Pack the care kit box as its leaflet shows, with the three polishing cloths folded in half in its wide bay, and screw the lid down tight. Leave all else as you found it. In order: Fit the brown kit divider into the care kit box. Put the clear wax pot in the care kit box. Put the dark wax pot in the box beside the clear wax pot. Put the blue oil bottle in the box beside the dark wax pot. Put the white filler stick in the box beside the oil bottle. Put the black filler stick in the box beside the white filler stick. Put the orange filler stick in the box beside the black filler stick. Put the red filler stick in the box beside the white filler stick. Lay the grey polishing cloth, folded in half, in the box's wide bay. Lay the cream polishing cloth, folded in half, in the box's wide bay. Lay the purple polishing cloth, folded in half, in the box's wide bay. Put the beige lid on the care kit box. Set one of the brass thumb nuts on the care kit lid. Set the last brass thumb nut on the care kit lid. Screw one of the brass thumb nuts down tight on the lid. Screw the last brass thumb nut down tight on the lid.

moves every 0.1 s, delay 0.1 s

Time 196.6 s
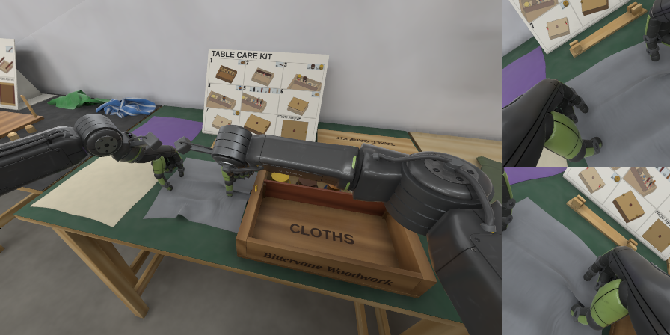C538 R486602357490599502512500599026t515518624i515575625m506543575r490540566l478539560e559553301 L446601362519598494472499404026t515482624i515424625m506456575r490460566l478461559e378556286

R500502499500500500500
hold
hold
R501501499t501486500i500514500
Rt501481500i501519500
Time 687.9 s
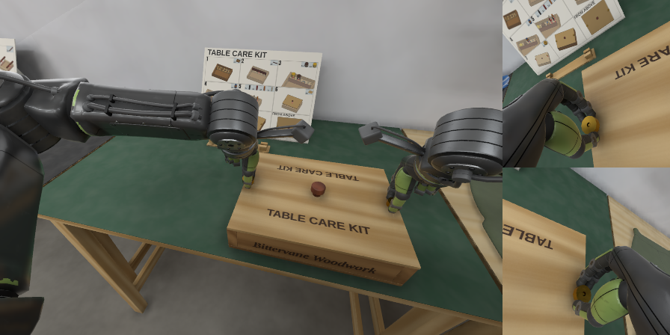C539 R573583325500600500557500582019t515526624i524558625m507561626r490543556l478542551e617521254 L498583343500600501498501400019t515473624i523439625m506439625r490457556l478458550e421532316

R500498499500505500500t507522493m498488495
hold
hold
Rt506517495i498493497m500491496
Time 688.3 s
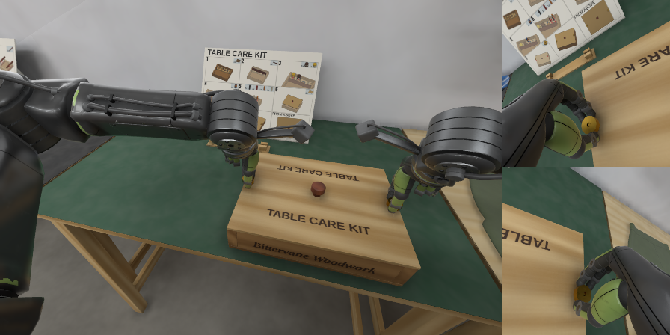C539 R573583325500600500561500579018t514526624i524558625m505560626r490543556l478542551e616521255 L498583343500600501498501400019t515473624i523439625m506439625r490457556l478458550e421532316

Rt502506499i499497499m501497499
Rt500499500i500501500m501502500
Rt500497500i500503500m500504500
Rt500496500i500505500m500506500
Rt501494500i500512500m500511500r500500503l501498502
Rt501495500i500511500m500508499r500499504l500499503
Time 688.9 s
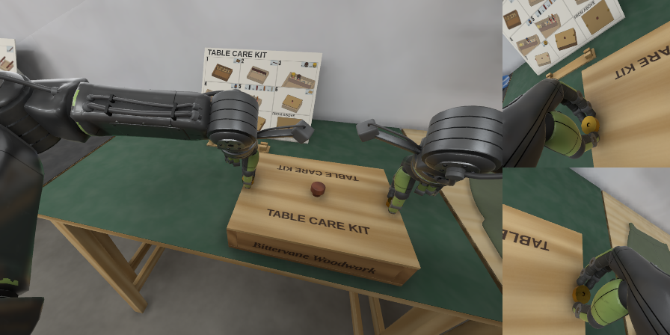C539 R574582325500600500561500579026t514522624i524561625m506564626r490543556l478542551e615521255 L498583343500600501498501400019t515473624i523439625m506439625r490457556l478458550e421532316

Rt501500500m500504499r500498507l501498506
Rt501503500i500502500r500499504
Rr500501504l500500503
Rr500500502l500500502
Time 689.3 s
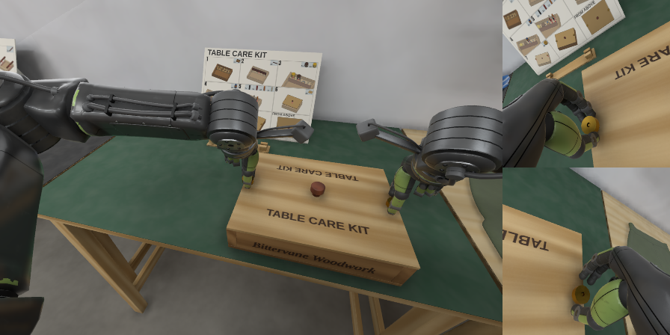C539 R574582325500600500562500579037t515520624i524572625m506572625r490541562l479540557e615521255 L498583343500600501499501400019t515473624i523439625m506439625r490457556l478458550e421532316

R500499498r500500502l500500502
R500499497
R501499497r500499501
Rr500499501
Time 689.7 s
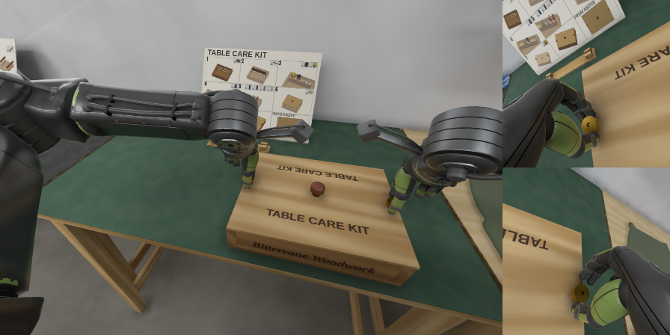C539 R574582324500600500561500579035t515522624i524571625m506572625r490541565l478540559e616521255 L498583343500600501499501400019t514473624i523439625m506439625r490457556l478458550e421532316

hold
Rr500500501
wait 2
Rt500504500i500496500m500495500
hold
Rt500504500
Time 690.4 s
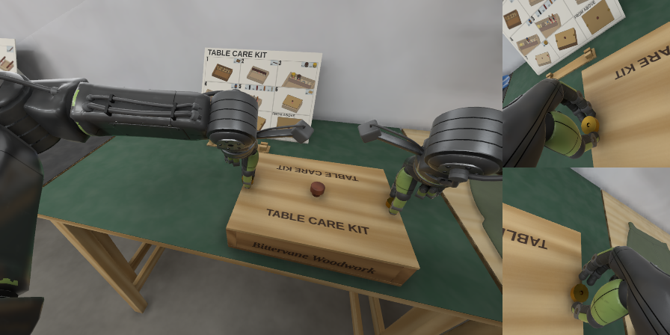C539 R574583324500600500561500579031t515523624i524569625m506569625r490541566l478540559e616521254 L498583343500600501499501400019t514473624i523440625m506439625r490457556l478458550e421532316

R500499499t500499500i500496500m500495500
hold
Ri500496500m500495500
Ri500496500m500495500
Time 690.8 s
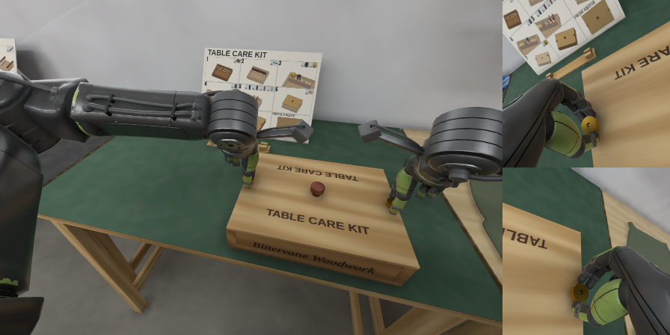C539 R574583324500600500561500579026t515523624i524565625m506564625r490541566l478540559e616521254 L498583343500600501499501400019t514473624i523440625m506439625r490457556l478458550e421532316

Rm500495500
Ri500496500m500495500
Ri500496500m500495500
Ri500501500m500495500
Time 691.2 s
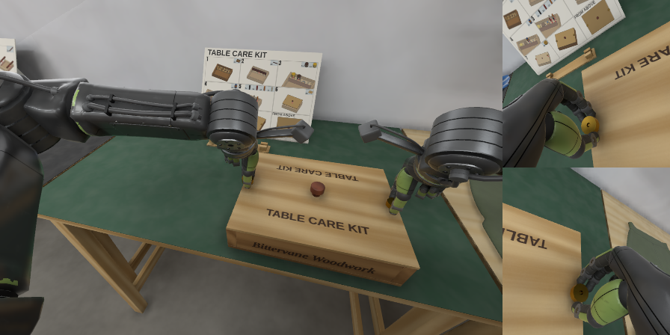C539 R574583324500600500561500579022t515523624i524562625m506558625r490541566l478540559e616521254 L498583343500600501499501400019t514473624i523440625m506439625r490457556l478458550e421532316

Rt500502500i499500500m501500500
Rt501516497i498494498m500495497r500500499l500500499
Rt502527493i498488496m499490494r500500497l500500497
Rt502523493l501500497
Rt502525492i498487496m499489494r500500497
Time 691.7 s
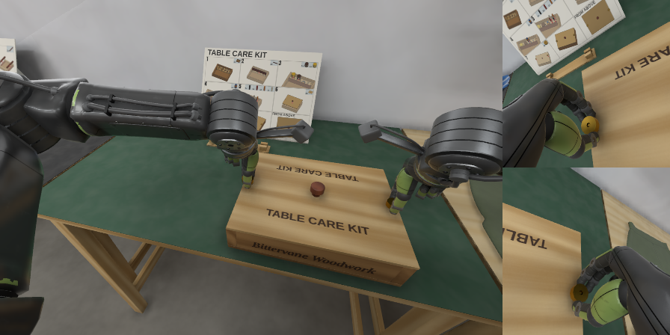C539 R574583324500600500561500579018t515525624i523561625m506556625r490540565l478540558e616521254 L498583343500600501499501400019t514473624i523440625m506439625r490457556l478458550e421532316

Ri498487495m500489494r500500497l501501498
Rt502525492i498486495l501501498
Rt502526491r500500497l500500498
R499498499r500500497l500500498
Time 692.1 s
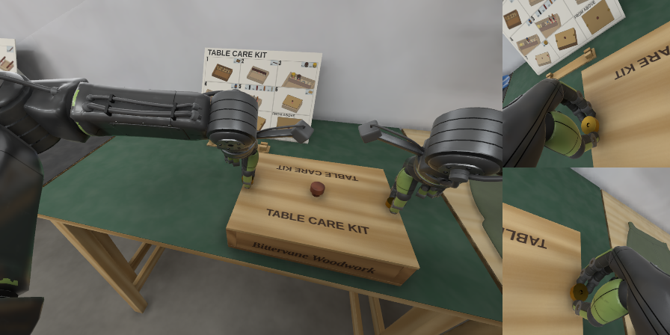C539 R574583324500600500562500579017t515526624i524560625m506555624r490540561l479540555e616521254 L498583343500600501499501400019t514473624i523440625m506439625r490457556l478458550e421532316

Rt503530488i497484493m499487493l500500498
Rt503533487i496482493m499486492r500501497l500501498
Rt504534486i496482492m499485492l500501498
hold
Rr499501499l500501499 Lt502478493
